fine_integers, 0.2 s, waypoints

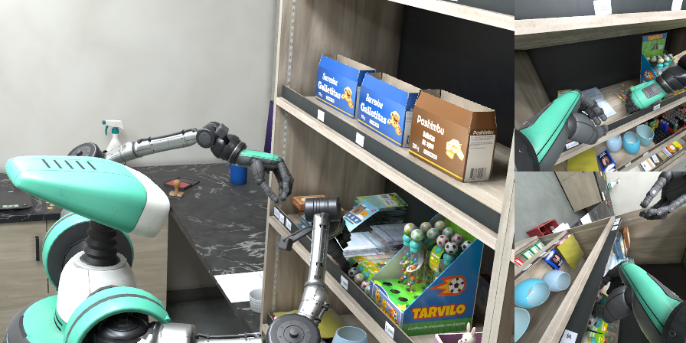R 565 30 18, 56 -4 -82, 6 100 -1, 17, tips 14 24 124, 15 70 126, 7 43 74, -10 40 66, -22 39 60. L 472 196 124, 20 -56 -81, -95 10 -30, 5, tips 15 -37 125, 21 -57 125, 4 -57 125, -13 -57 122, -28 -60 109. Base. Camera -201 -1465 745, 33 89 -30, 94 -33 5
56521,3009,1836,707,25397,-330,1722,1445,2406,12426,1495,6954,12564,651,4303,7411,-970,4026,6573,-2168,3900,5982,47174,19581,12421,17784,-21619,8629,517,1467,-3677,12451,2118,-5713,12520,410,-5674,12510,-1250,-5717,12181,-2781,-5964,10943,0,0,0

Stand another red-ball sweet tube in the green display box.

56541,3064,1770,696,25401,-338,1714,1452,2554,12425,1489,6755,12562,647,4305,7423,-975,4064,6544,-2153,3902,5993,47171,19637,12411,17783,-21616,8631,531,1457,-3668,12407,2116,-5720,12519,411,-5692,12519,-1252,-5711,12183,-2778,-5938,10944,-5,4,1
